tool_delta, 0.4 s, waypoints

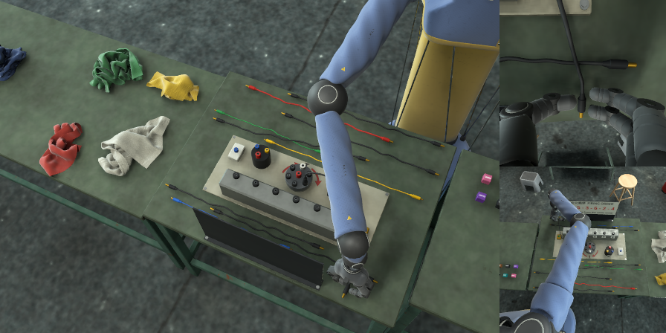R 175 1745 450, 0 100 -9, 86 -5 -52, 18, tips 0 -21 158, 15 19 160, -15 19 160. Base. Camera 2623, -8 88 47, 100 9 0

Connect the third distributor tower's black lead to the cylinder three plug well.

R485500519500500499501t500500501i500500500m500500500 B500500500
